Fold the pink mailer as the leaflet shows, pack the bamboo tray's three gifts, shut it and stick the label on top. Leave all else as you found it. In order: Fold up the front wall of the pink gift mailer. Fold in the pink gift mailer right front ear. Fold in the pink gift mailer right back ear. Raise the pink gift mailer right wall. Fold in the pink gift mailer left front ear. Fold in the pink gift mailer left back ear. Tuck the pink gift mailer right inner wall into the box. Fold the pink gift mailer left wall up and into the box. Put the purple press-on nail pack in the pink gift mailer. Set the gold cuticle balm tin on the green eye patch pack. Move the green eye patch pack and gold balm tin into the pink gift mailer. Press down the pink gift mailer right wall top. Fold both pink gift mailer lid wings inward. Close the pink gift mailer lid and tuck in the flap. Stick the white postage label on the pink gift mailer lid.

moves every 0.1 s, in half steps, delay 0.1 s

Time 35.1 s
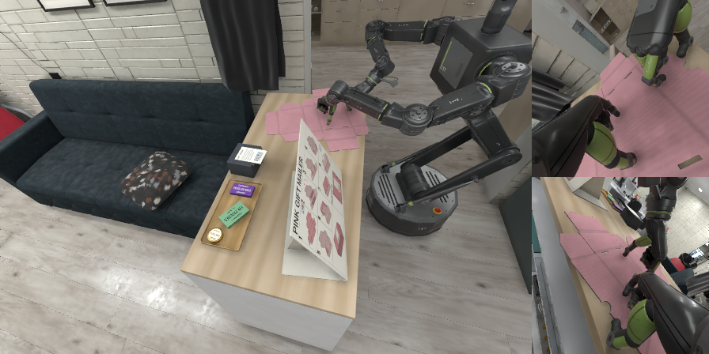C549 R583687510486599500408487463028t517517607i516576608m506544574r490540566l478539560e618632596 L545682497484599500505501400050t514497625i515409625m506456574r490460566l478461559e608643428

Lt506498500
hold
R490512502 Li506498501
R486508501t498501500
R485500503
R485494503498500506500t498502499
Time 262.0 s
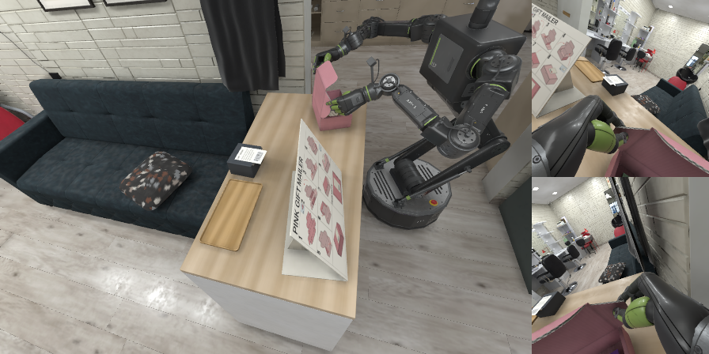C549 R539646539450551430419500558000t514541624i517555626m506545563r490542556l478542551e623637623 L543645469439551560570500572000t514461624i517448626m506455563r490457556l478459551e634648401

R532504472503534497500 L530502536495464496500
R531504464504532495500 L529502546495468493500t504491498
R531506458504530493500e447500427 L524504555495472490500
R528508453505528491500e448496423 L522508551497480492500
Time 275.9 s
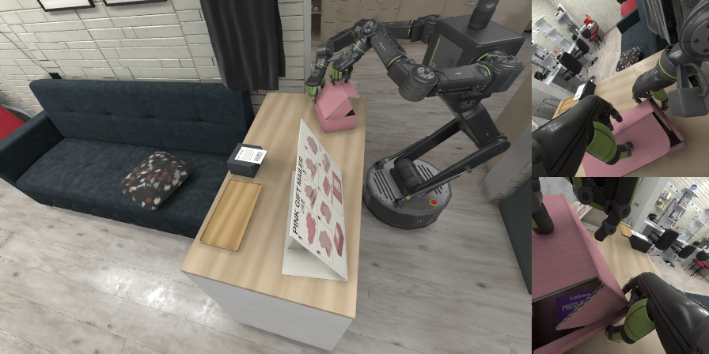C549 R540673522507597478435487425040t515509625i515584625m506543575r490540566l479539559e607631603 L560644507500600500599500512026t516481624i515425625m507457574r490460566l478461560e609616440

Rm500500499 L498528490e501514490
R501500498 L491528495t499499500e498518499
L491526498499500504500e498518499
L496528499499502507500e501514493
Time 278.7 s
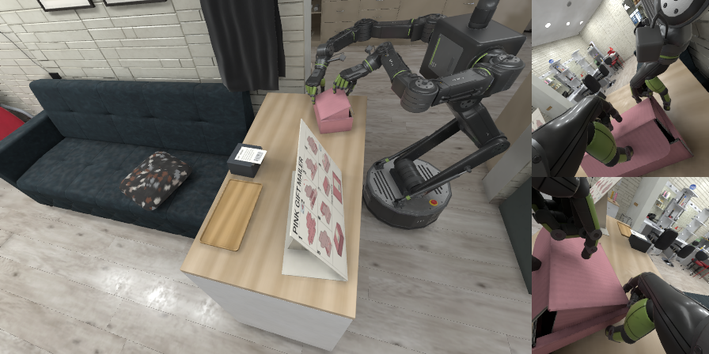C549 R539673522506597478434487426040t515509625i515584625m506543575r490540566l479539559e607630603 L561656506469595496594532511031t513486624i515425625m506456574r490459563l478460558e609623434

R504498498 Lt505490500r500500502
Lt504490500
Lt504490499
hold
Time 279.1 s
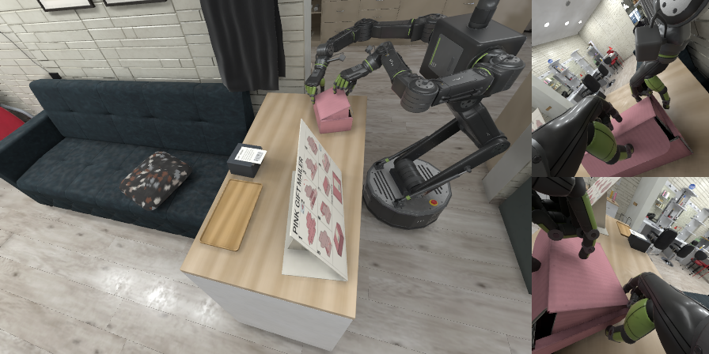C549 R539673523506597478434487426039t515509625i515583625m506543575r490540566l479539559e607630603 L562656506469595496594531510028t515483625i515425625m506456574r490459565l479461559e609623434

hold
Ri501496500 Lt503491499
Lt503492499
hold
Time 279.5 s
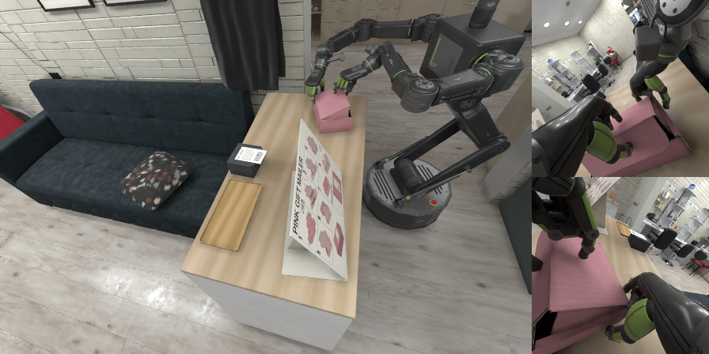C549 R539673523506597478434487426039t515509625i515584625m506543575r490540566l479539559e607630603 L562656506469595496594531510026t515481625i515425625m506456574r490459565l479461559e609623434

R508498497500498500500i502496500 L498500499
R511498496500496500500 L500506497502500504500
Ri502496500 L498502496
L495492496502498504500
R508496497 L494488498t502494499
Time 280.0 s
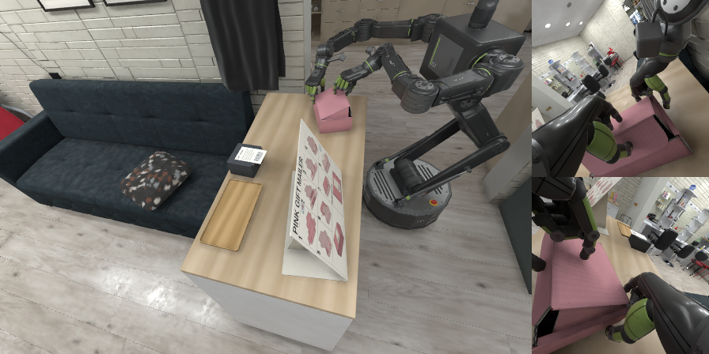C549 R539673523506597478435487425040t515509625i514585625m506543575r490540566l479539559e607630604 L562657506468595496594532510025t516480624i515425625m506456574r490459565l479461559e610624434

hold
hold
Ri503494501 L496492499
L493488499
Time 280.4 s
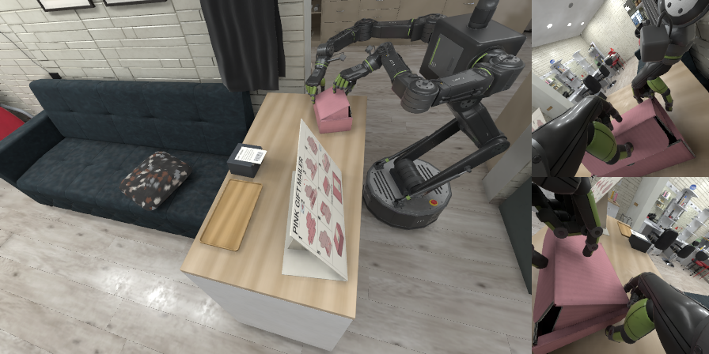C549 R540673523506597478435487425040t515509625i514585625m506543575r490540566l479539559e607630604 L561655505467594496594533511027t515482624i515425625m506456574r490459565l479461559e610623434

L489490498
R507498495i503493500 L486494498
L483498498
L484500500
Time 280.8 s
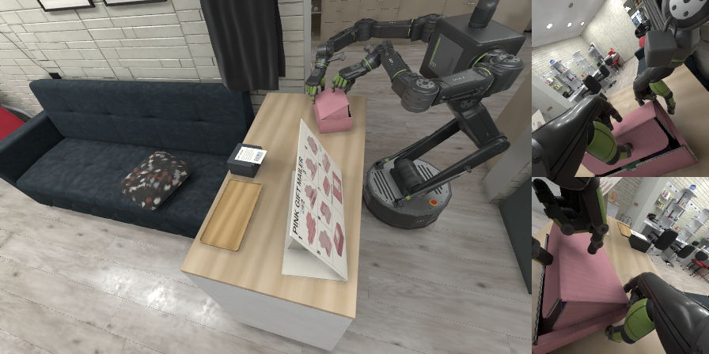C549 R540673523506597478435487425040t515509625i515586626m506543575r490540566l479539559e607630604 L559654505467594496594533511027t515482624i515425625m506456574r490459565l479461559e610623434

Ri503493500 L490500499
L494500498
Ri503493500 L497500497t503491499
Ri503492500
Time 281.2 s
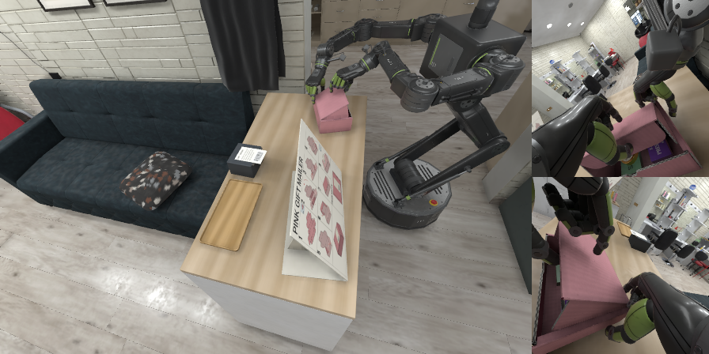C549 R539673523506597478435487425040t515509625i515585625m506543575r490540566l479539559e607630604 L557654505467594496594533511027t515482624i515425625m506456574r490459565l479461559e609623434

hold
Ri502494500
Ri502495500 Lt502495500
hold
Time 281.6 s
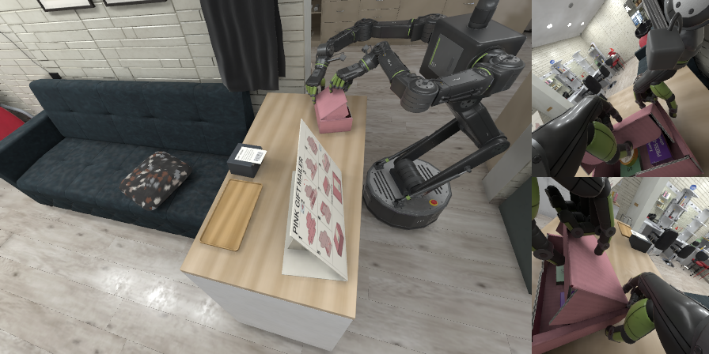C549 R540673523506597478435487425039t515509625i516583625m506543575r490540566l479539559e607630604 L557654505467594496594533511024t516479624i515425625m506456574r490459565l479461559e609623434

Ri501496500 L501500498500500500500t501496500
L498506499499500492500
L500512500499500483500t501497500
Ri501497500 L507516498499500492500m500501501
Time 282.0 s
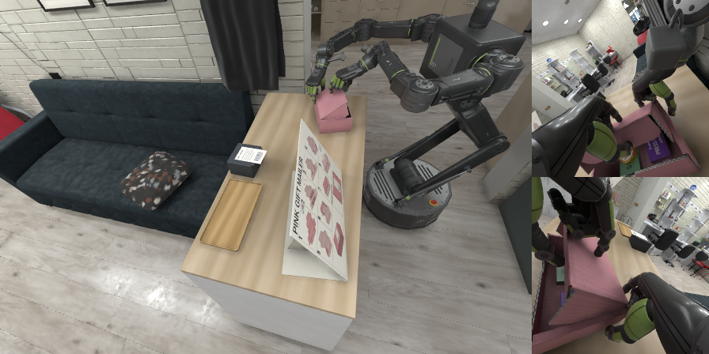C549 R540673523506597478435487425039t515509625i516583625m506543575r490540566l479539559e607630604 L557655505473596496596527511024t516479624i515424625m506456574r490459565l479461559e609623435

L513516498502500504500t501498500
L515518497501498511500i500501501
Ri501498500 L517520496501498514500i500502501
L518520497501500517500i500503501e502508494
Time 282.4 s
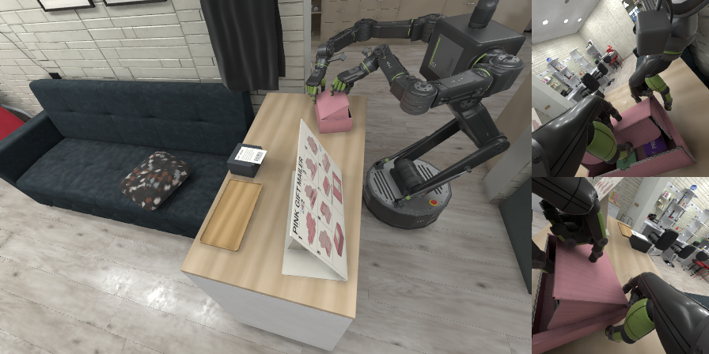C549 R540673523506597478435487425039t515509625i516583625m506543575r490540566l479539559e607630604 L560659505467594496594533511027t515481625i515422626m506457575r490459565l479461559e609626434

L517518496500500516500t501496499i500505500
Ri501499500 L510512498501500508500t501496499
Ri500499500 Li500507499
L504502498i500508499
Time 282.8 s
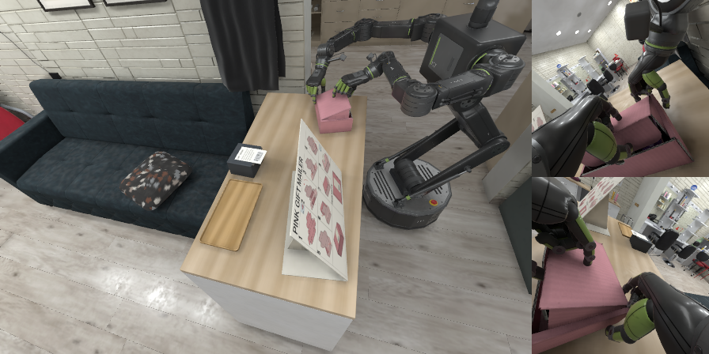C549 R540673522507597478435487425039t515509625i516583625m506543575r490540566l479539559e607630604 L562661505460592497591540511029t515483624i515421626m506457575r490459565l479461559e610627433

Ri500500501 Li500509499
hold
Ri500501500 L503500497500502497500t501496500i501508499
L499498492501512490500i501509499
L496496486499520480500
L497498485498518472500i501509499
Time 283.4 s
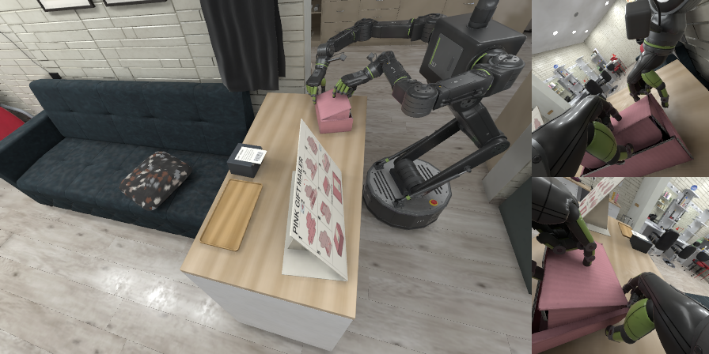C549 R540673523507597477435487425039t515509625i516584626m506543575r490540566l479539559e607630604 L561661505463593498592537507030t516484625i515422625m506457575r490459565l479461559e610626431

L499500486500510466500t500495499
L498504490500504463500i501508499
L499508492499500462500t500493499
L500510494497500463500t499492499
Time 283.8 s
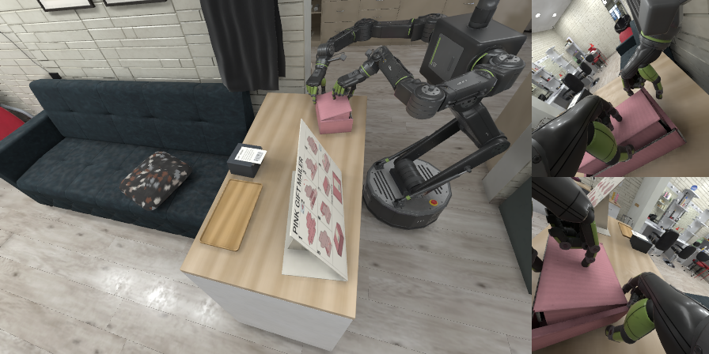C549 R540673522507597478435487425039t515509625i516584626m506543575r490540566l479539559e607630604 L562661503485599501599515498031t516486625i515423625m506457575r490459565l479461559e612625428

L500514494497500463500t499493499i500506499m500500499
L501522496498498472500t500490499i500508499m500500497r500500498l500500499
Ri499501500 L504524498499498486500t500493499r500500497l500500497
L507516498500500494500t500503501i499495501m500500501r500500501l500500501
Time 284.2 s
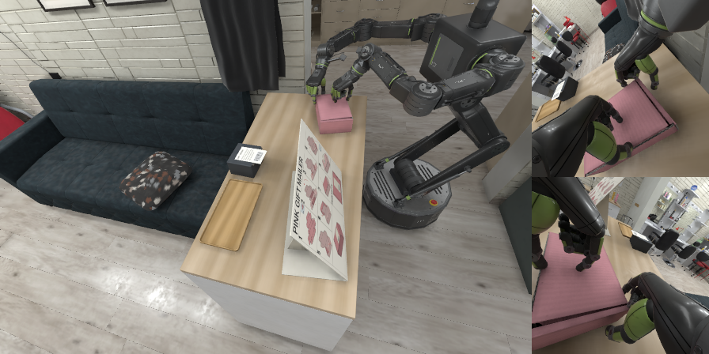C549 R540673522507597478435487425039t515509625i516584626m506543575r490540566l479539559e607630604 L562665502510600500600490499021t515479624i515429624m506457573r490459564l479461559e610625431

Li499493502
Li500492502l500500502
Li500493501
R498494499500502500500t500504500i500495500 L501506498i500493501
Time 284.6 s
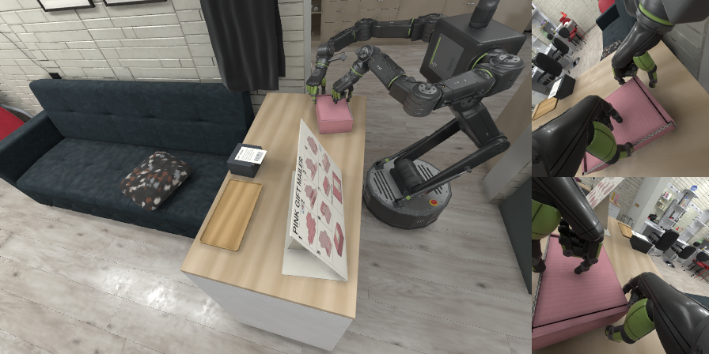C549 R540673522506597478435487425040t515509625i515585626m506543575r490540566l479539559e607630604 L563665502510600501599490498026t515482625i515426625m506457574r490459566l479461560e610625431

R496470505500510500500t501500500i500499500e497498500 L501480496i499492501e500482500
R498442514500518500500t501505500i501495500m500500498r500500499l500500499e507466517 L503452487498504499500
R511428530502518504500t500503500i500495500m500500499r499500500l500500501 L514442459502514504500i500499500
R526424546502512510500r499500500l500500501 L527452429505524510500i500504499
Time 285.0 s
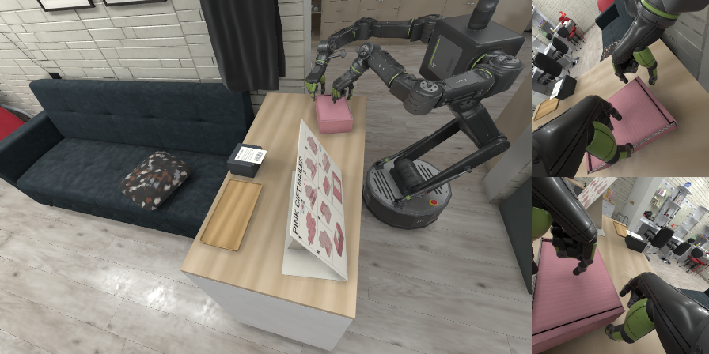C549 R539668524505597477430487430037t515511625i515582626m506543574r490540566l479539559e608627605 L562660501511599500599489497030t515483625i515419626m506457574r490459566l479461560e611622430

R542434558504506511500t500503500i500496500m500500501r500500501 L533468407508530512500
R549436566504500514500t500504500i500497500 L531474400507534514500
R552440571505498515500 L530478401505536512500
R551442573505498515500i500496499r500500499 L528480403506534511500
